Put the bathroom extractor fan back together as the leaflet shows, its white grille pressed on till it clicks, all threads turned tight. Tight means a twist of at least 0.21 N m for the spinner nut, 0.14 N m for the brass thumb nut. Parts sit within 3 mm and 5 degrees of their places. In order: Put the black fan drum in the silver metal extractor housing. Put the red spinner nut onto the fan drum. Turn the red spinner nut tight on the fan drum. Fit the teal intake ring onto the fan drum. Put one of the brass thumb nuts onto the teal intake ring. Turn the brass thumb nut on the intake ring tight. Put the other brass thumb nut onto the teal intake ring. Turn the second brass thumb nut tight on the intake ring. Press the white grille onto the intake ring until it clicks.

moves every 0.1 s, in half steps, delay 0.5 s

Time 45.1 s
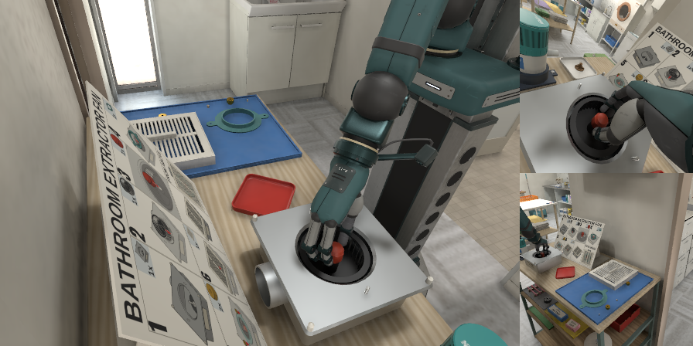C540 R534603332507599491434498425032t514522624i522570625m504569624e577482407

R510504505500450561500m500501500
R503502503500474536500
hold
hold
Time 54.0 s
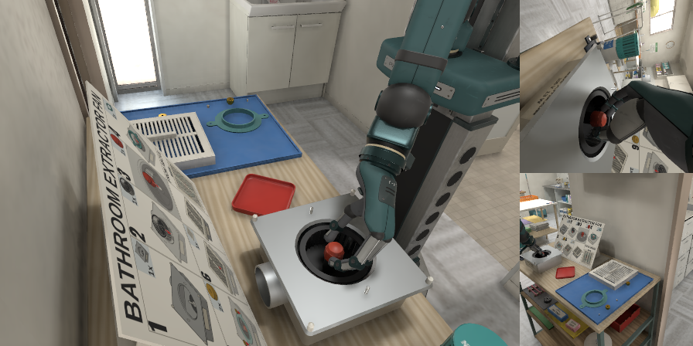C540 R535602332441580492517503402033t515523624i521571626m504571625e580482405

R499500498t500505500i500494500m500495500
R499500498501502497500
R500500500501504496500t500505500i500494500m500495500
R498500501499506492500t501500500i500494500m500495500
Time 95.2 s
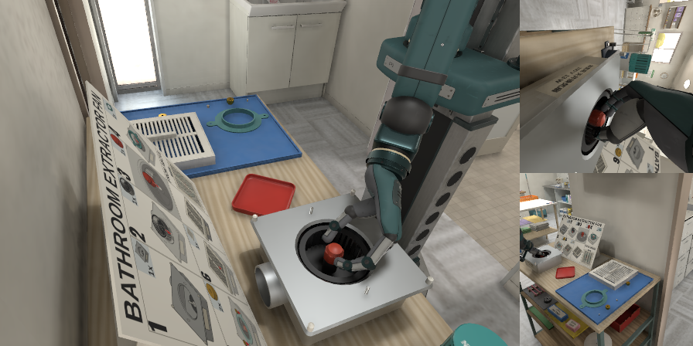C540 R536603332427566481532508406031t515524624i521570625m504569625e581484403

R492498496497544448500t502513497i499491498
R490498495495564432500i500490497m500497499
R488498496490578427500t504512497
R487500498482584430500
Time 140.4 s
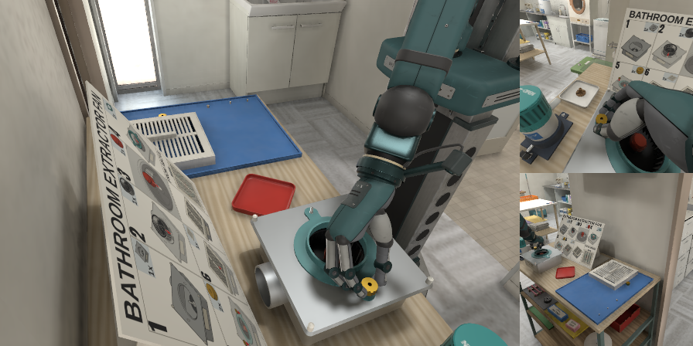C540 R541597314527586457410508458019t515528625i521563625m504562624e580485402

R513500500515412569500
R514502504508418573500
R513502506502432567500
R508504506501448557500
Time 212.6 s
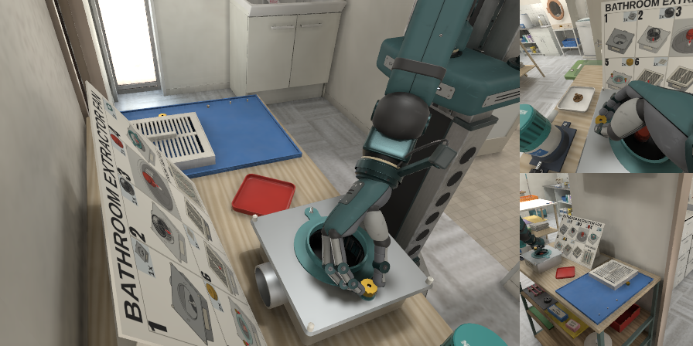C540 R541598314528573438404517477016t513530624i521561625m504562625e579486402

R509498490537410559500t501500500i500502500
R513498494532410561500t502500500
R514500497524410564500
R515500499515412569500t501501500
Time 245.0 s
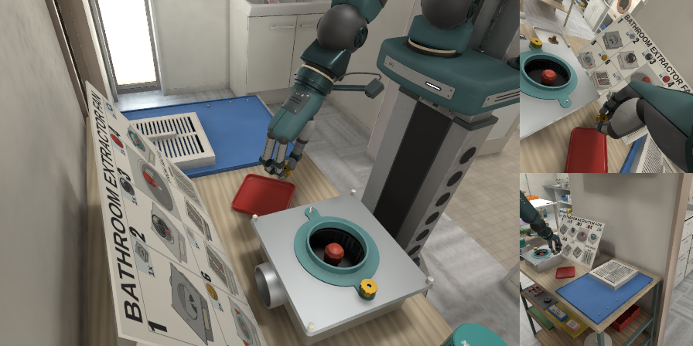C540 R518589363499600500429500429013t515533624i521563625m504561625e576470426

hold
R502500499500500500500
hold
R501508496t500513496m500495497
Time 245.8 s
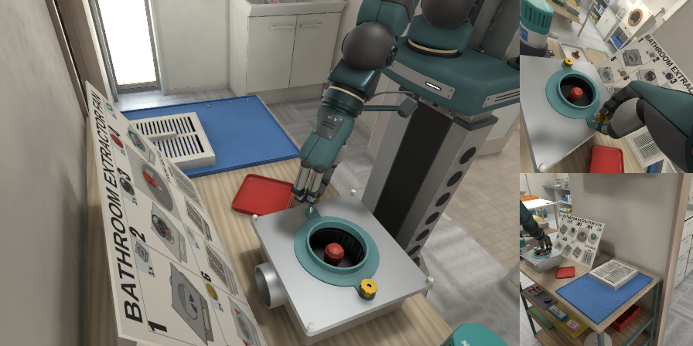C540 R528592351500600500437500423013t515533624i521563625m504561625e579472420

R500510500
R500506500
hold
hold
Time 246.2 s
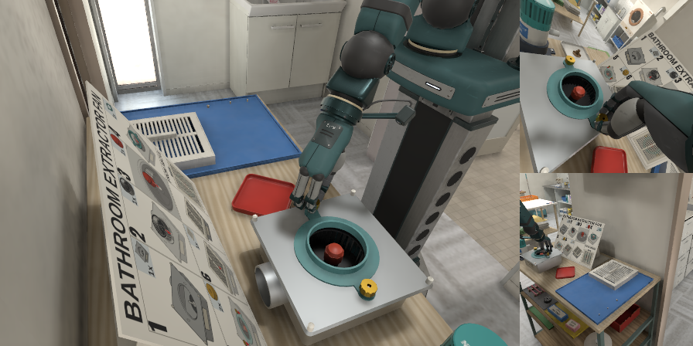C540 R528595351500600500437500423013t515533624i521563625m504560624e577473418

R499500503497506499500
R499500503492514494500
R497500503485528486500
R496500506478542478500
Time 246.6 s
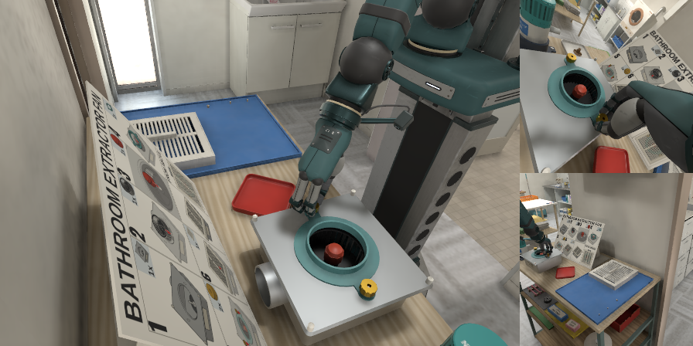C540 R528597351500600499437500423013t515533624i521562625m504560624e577475417

R494502506469556471500
R494502508460566465500
R495502510453570463500t501513496i500492497m501497499
R497504510452568466500
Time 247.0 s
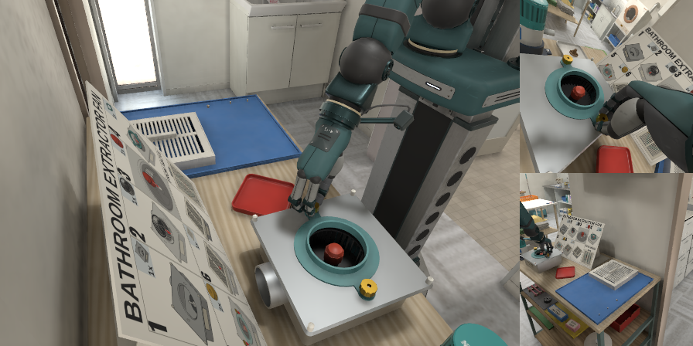C540 R528597351503600495431498428013t514533624i521562625m504561624e576474417

R499504509456556471500
R498502507465540478500
R499502504481522488500
hold
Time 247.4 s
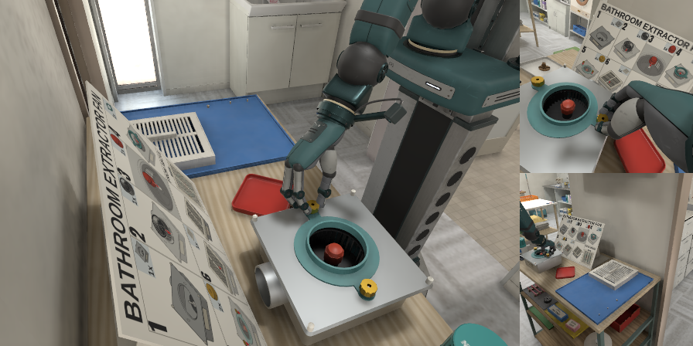C540 R527597351517592464406503465013t514533624i521562625m504560624e575475418

Rt505514496i499494498m500496500
hold
Rt504511497i500496499m500497500
R501500497503498501500t501504499i500498499m500499499
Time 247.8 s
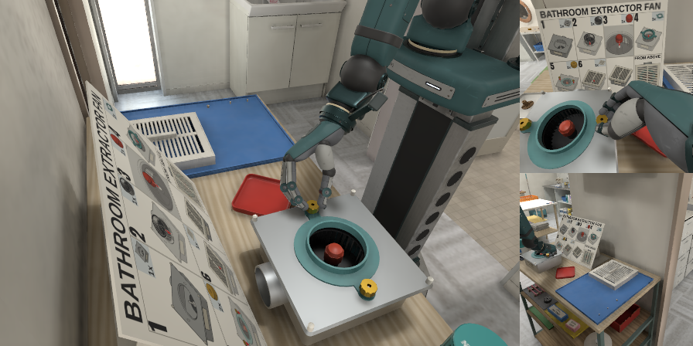C540 R527597351514574434401517498014t512531624i521561625m505561624e574476417

R501500497508492504500t499499500i500501500m500501499
R501500496521478512500t499497500i500503500m500503500
R499498492533460522500t500496499i500505500m500505500
R501496489547438532500t500497500
R502496489554422540500t501497500i500501500m500502500
R506496487554414545500t502498500i500501501m500501501
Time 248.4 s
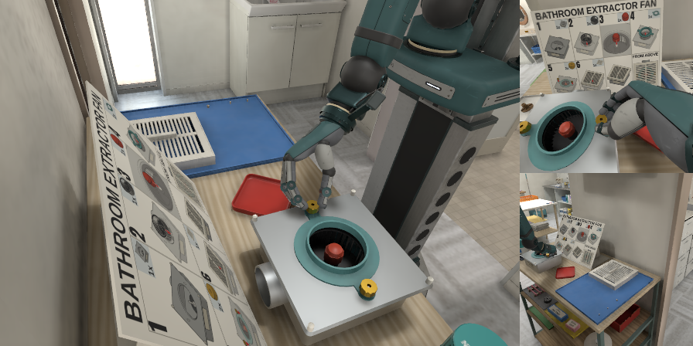C540 R527597352514573434402517499015t513531625i521561625m505561624e573476417

R509498489551410548500t502500500m500501501
R509498490544408553500m500501501
R511498494537408557500i500501500
R514500497530412564500t501500500
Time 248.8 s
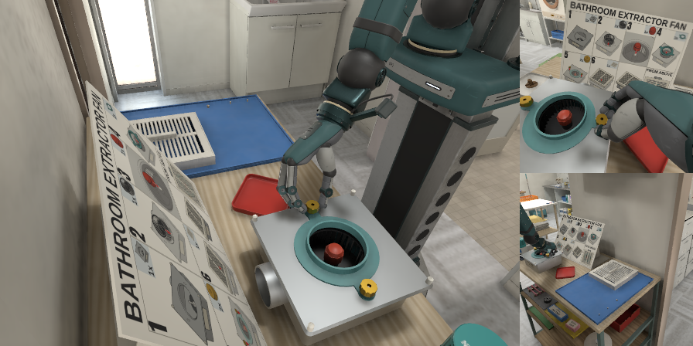C540 R527597351517589458404505472023t512527624i521566624m504565624e575475418

R515502499524416568500
R513504502517430566500
R511504502511448556500
R505502502505472532500
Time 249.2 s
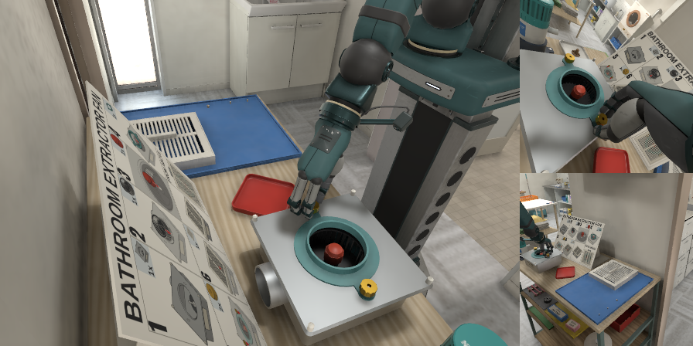C540 R527597350494600501443497418026t514526624i521567625m504567625e577475417

R501500502502490512500
hold
hold
R500500500499502498500t500505500i500495500m500495500
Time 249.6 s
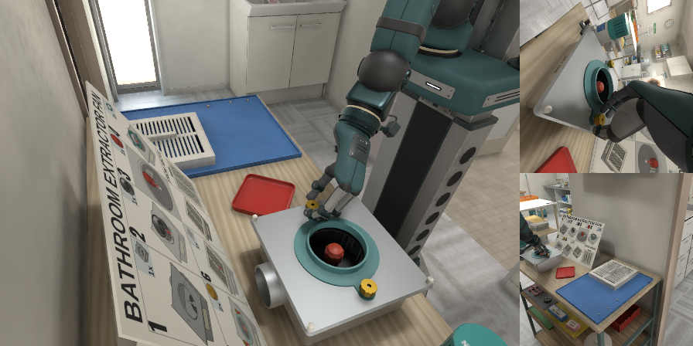C540 R528597350445583500502502400026t515526624i521568625m504567625e579474415

R500500500499502496500
R500500500501504496500t500505500i500495500m500495500
R500500500499506492500t500500499i500495500m500495500
R497500499498516482500t500503499i500498499m499500500
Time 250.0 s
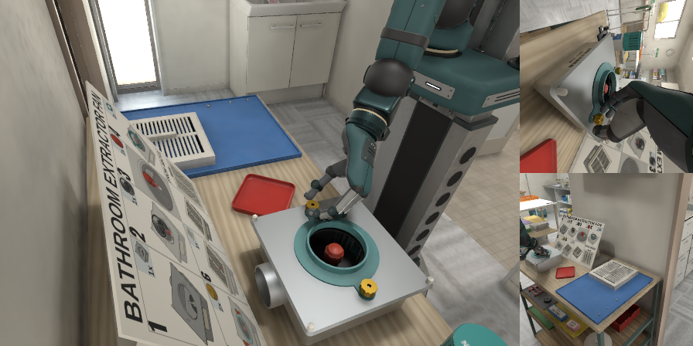C540 R528597350433574494515506401026t515526624i521568625m504567625e579475414

R495498498495528468500t501508498i500496498m500500499
R491498499489548451500t502513497i499494498m500499499
R487496498483570438500t502514497i499493498
R487498498475582435500m500497499
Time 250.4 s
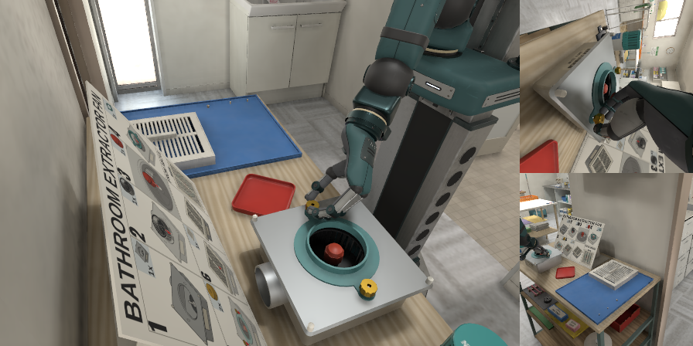C540 R528597350434575495513505401018t515529625i521563625m504562625e579475414

R487500500470588436500t503512497i500491498m500497499
R487500505461590444500
R489502510454592448500
R492502513449592452500
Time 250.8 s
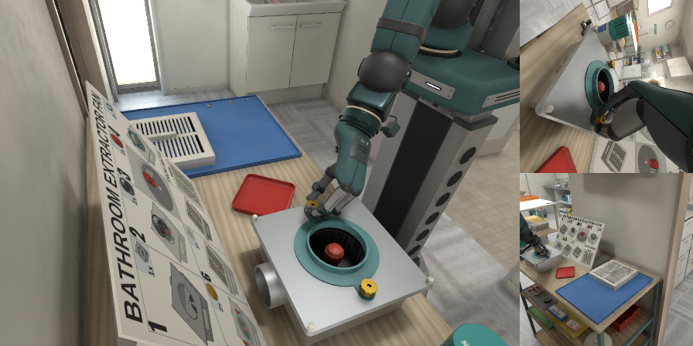C540 R528597350454589504491500400015t514531624i521562625m504561625e579474415

R494504515444588456500
R498504513441580459500
R500504513445568464500
R501504508465540478500
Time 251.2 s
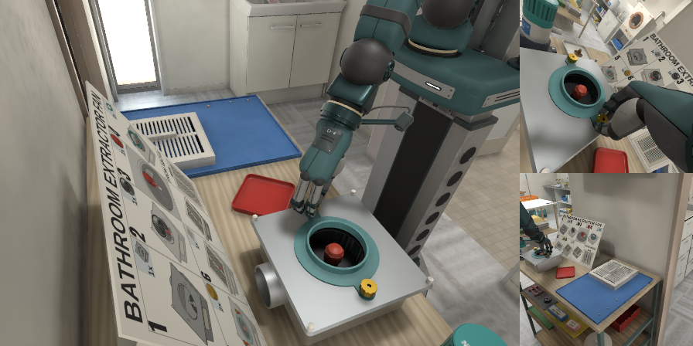C540 R528597350502600495432498427013t514532624i521560625m504560625e576475417

R501502504489514491500
hold
hold
R500500500503498501500t503510497i499495498
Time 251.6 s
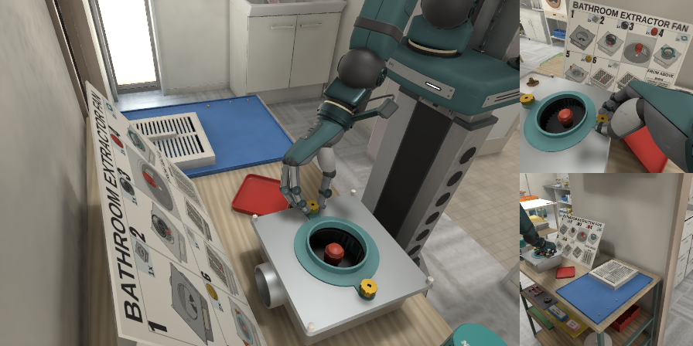C540 R527597351517583448402509484014t514532624i522561626m504561624e574475418

R501500497508492504500t501503499i500498499m500499500
R501498496521476512500t500499500i500501500m500502500
R502498493535460522500t499497500i500503500m500504500
R502496489547440532500t499496500i500505500m500506500
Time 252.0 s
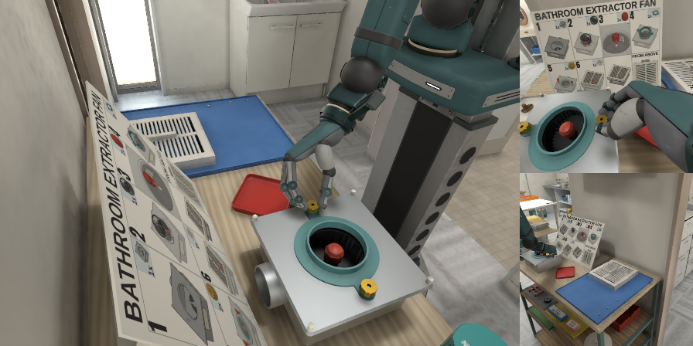C540 R527597351514573433402518499015t514531625i522561626m504561624e573476417

R502496487554422540500t500496500i500507500
R504496486554414545500t501498500i500504500m500503501
R507496489551410548500t501500500
R511498490544408553500i499500500
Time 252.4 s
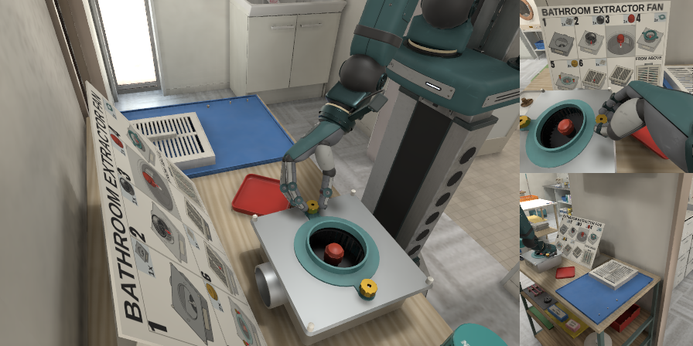C540 R527597351516578440401514492017t515529625i522561625m504561624e574476418

R513500494537408557500
R514500497530412564500
R515502499524416568500
R513502502517430566500
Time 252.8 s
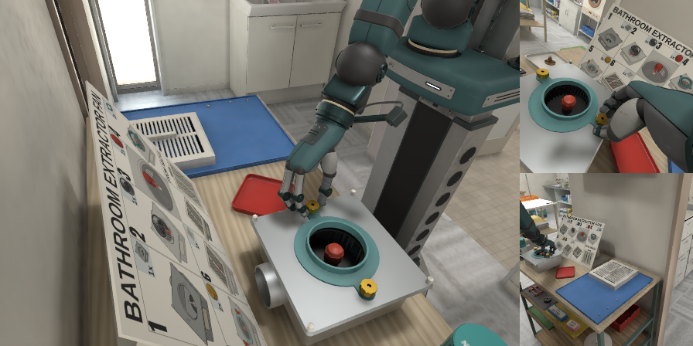C540 R527598351511598483418499443027t514525625i522568626m504567625e575475418

R511504502511448556500
R505502502505472532500
R501500502502490512500
hold
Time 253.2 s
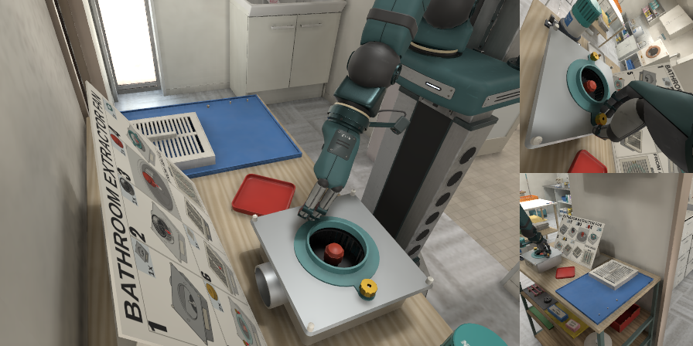C540 R528597350469595506475498403027t515526625i521568626m504567625e578474416

hold
R500500500499502498500t500506500i500494500m500495500
hold
R500500500501504496500t500506500i500494500m500495500
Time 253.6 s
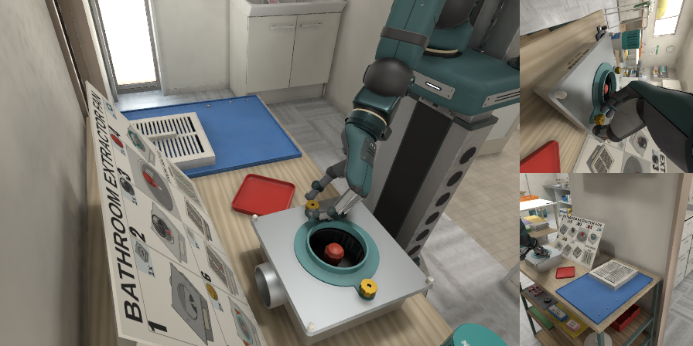C540 R528597350434575495514505401027t515526625i521568626m504567625e579475414

R500500500499506492500t500500499i500494500m500495500
R497500499498516482500t501504499i500497499m500500499
R493498498495528468500t501509497i500495498m500500499
R489498498489548451500t502515496i500493497m500499499
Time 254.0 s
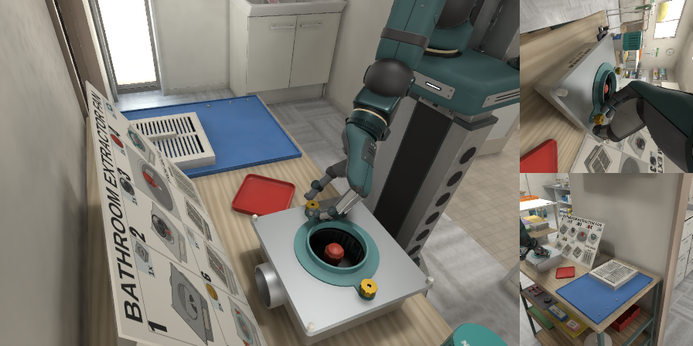C540 R528597350433574495514506401024t515527625i521567626m504566625e579475414

R487498498482568436500i500492497
R487498498475582435500m500498499
R488500502470588436500
R487500506461592444500
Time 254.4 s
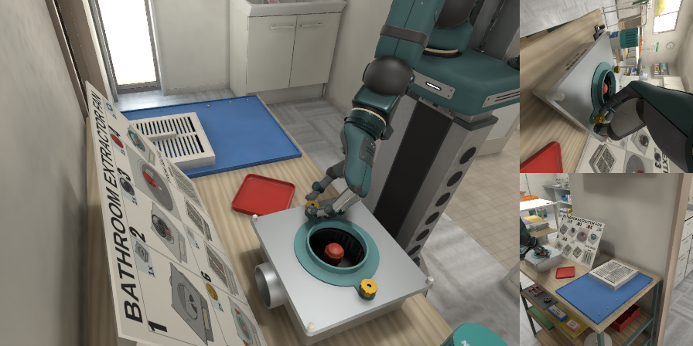C540 R528597350439579498508504400016t515529625i521562626m504560625e579475415

R491502510454592448500t504512497
R493502511449590452500
R494504513444588456500
R496504514441582459500
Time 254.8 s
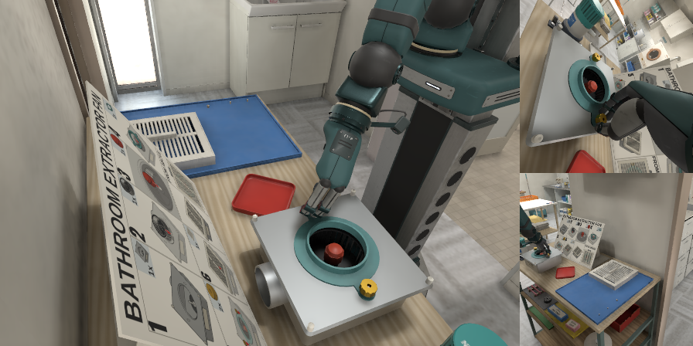C540 R528597350480598506461497408014t513532624i522561625m504561624e578474416

R500504513445568464500
R501502508465540478500t504508498i499494498m500500501
R499502503
Rt505510497i499493498m500498500
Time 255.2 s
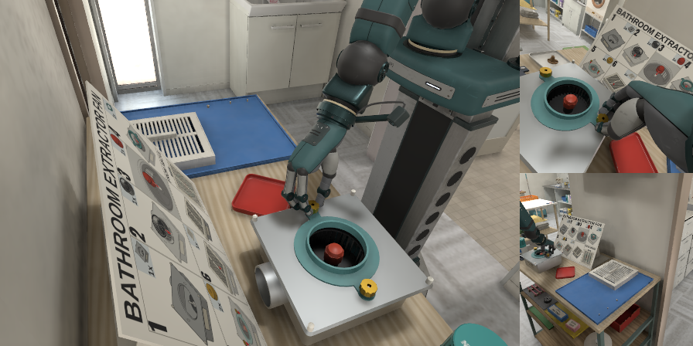C540 R527597351515595473411501455013t514533624i522562625m504560624e575475418

R499500498t505512497
Rt503510497i499494498
R499500498503498501500t501503499i500498499m500499500
R499500498508492504500t500499500i500501500m500501500
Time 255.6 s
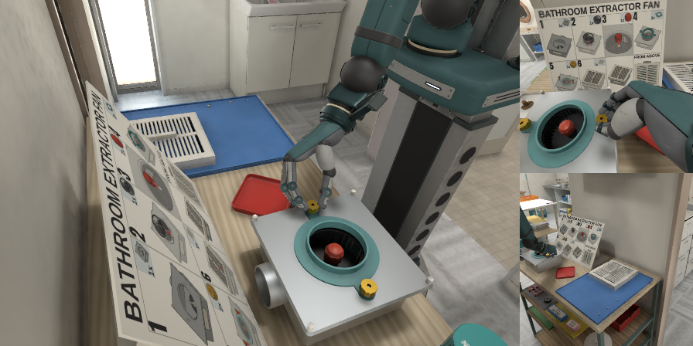C540 R527597352514573433402517499014t513532624i522562625m504561624e573476417

R501498496521478512500t500497500i500504500m500504500
R501496491532460520500t500496500i500505500m500506500
R502496489547440532500m500504500
R502496489556422540500t501498500m500502501
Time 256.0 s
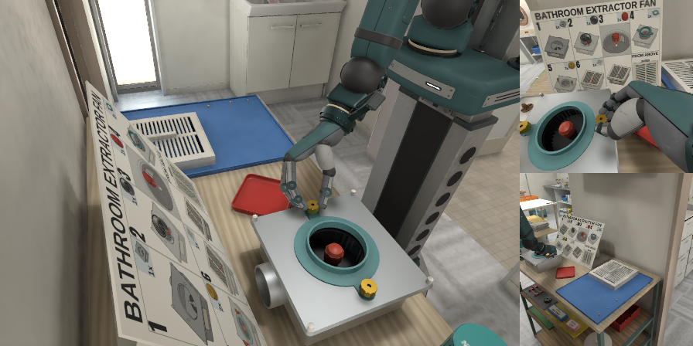C540 R527597352514573433402517499015t514531624i521561625m504561624e573476417

R504496488554414545500i500501500m500501501
R507498489549410549500m500501501
R509500490544408553500
R512500492539408556500
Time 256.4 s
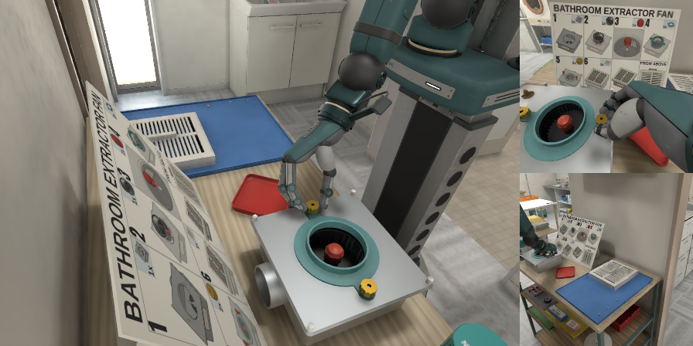C540 R527597351517583447402510484021t514528625i521565625m504564624e574475418

R514500497530410564500i500501500m500501500
R515502501524416568500
R513502502517430566500
R510502503511448556500
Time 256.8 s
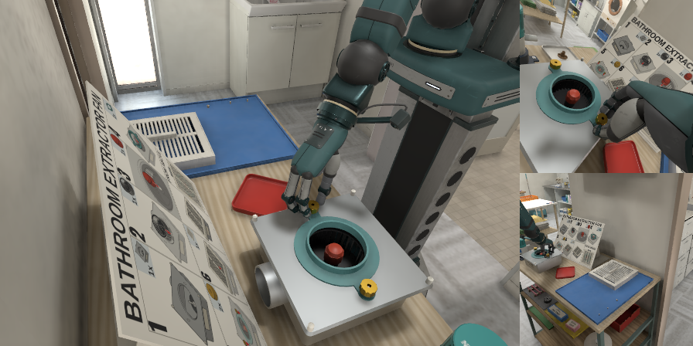C540 R527597351503600493429497430026t515526624i522567625m504566625e576475417

R505502502505472532500
R503502501502490512500
hold
hold
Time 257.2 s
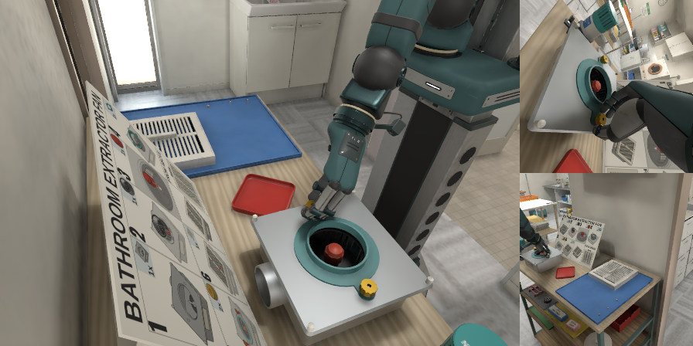C540 R528597350456590504490500401026t515526624i522567625m504567625e579474416

R500500500499502498500t500506500i500496500m500496500
Ri500491500
R498500501501504496500t500506500i500494501m500496501
R498498501499506492500t500500499i500496500m500496500
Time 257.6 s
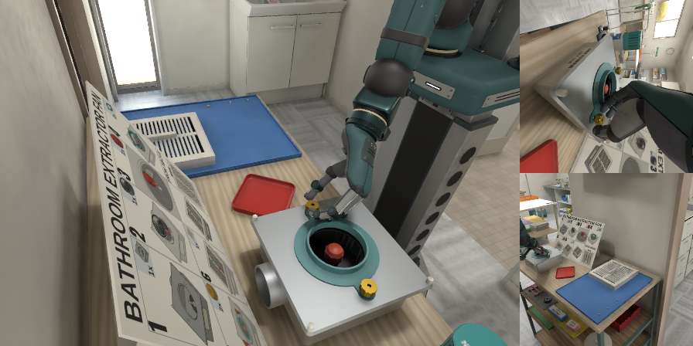C540 R528597350433574494514506401027t515526624i522568625m504568625e579475414

R497498499498516482500t500499500i499501500m500495500
R495498498495528468500t501505499i499496499m500499500
R490498497489548451500t501511498i499493498m500499499
R487498498482570436500t502515496i500490497m500498498
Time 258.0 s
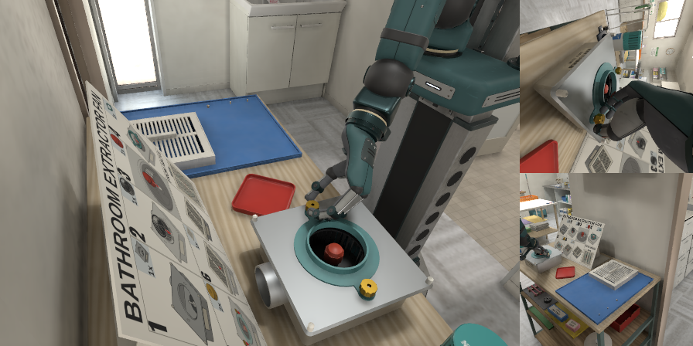C540 R528597350434575495514505401020t515529625i522564625m504565625e579475414

R485498501475582435500t502514496
R486498503470588438500t502512497
R487500506461590444500t503513496i499491497
R491502510454592448500i499490497
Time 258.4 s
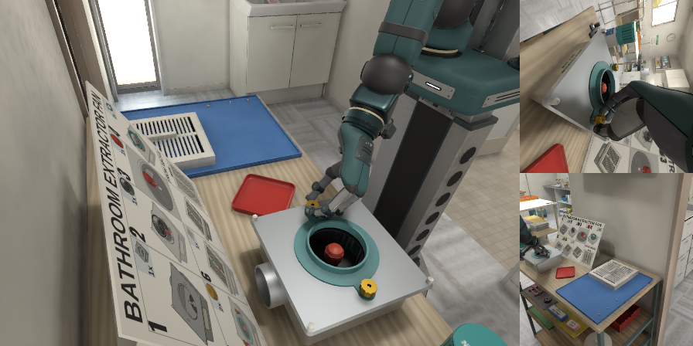C540 R528597350445584501502502400017t515529625i521562626m504560625e579475415

R493502511449592452500
R494504513444588454500
R496504514441580459500
R498504513445568464500
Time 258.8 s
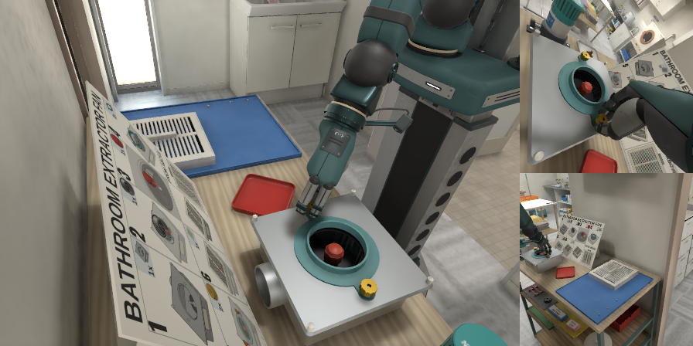C540 R528597350492600502445498416013t514532624i522561625m504560624e577475417

R499502509465540478500
R501502504489514491500
hold
hold
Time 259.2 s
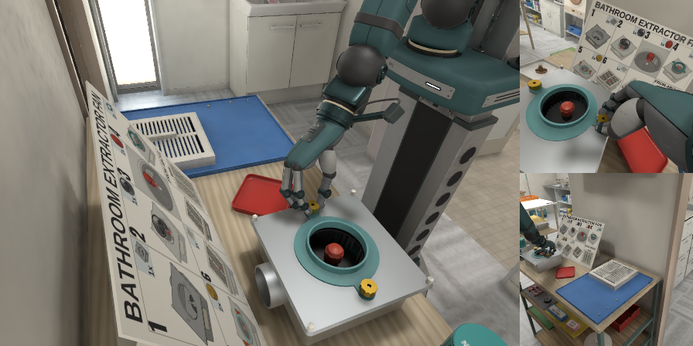C540 R527597351517590460405505471013t514532624i522561626m504561624e575475418

R502500499503496501500t503511497i499494498m500498500
R502500499508490506500t501504499i500498499m500499500
R501498496521476512500t500499500i500501500m500501500
R500496494534460520500t499497500i500503500m500504500
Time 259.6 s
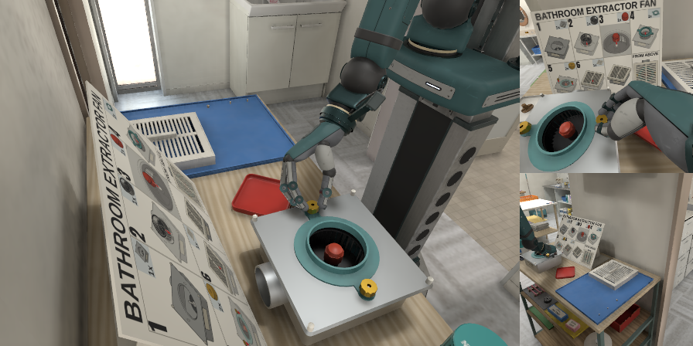C540 R527597351513573432402518500015t514531624i522560626m504561624e573476417

R502496489547440532500t499495500i500505500m500506500
R504496486554422540500m500503500
R504496486556412546500t500498500i500505500
R507496489551410548500t501500500i499503500m500501501
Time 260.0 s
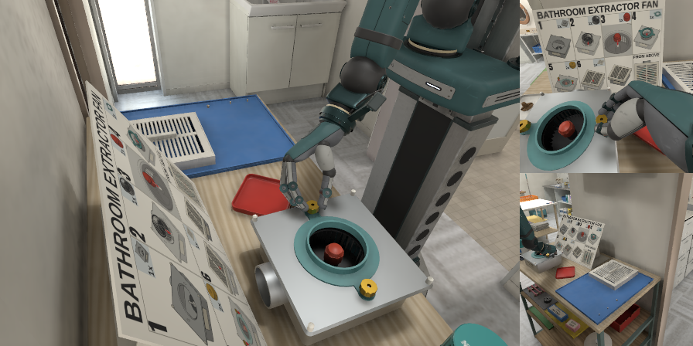C540 R527597351514575435401516497015t514530624i522560626m504561624e573476417

R512498492544408553500
R513500494539408556500
R514500497530412564500m500501501
R515502499524418568500
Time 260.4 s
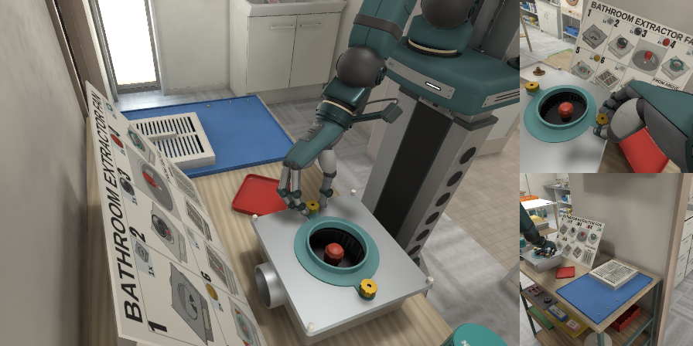C540 R527598351515594470409501458025t514525625i522565626m504566624e575475418

R513502502517430566500
R511504502511448556500
R505502502505472532500
R501502502502490512500t501501500
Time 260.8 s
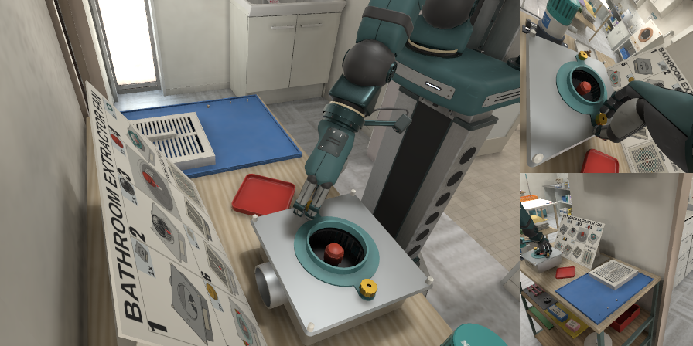C540 R527597350482598506459498409027t514525625i521568626m504567625e577475416

hold
R500500500
Rt500506500i500494500m500495500
hold
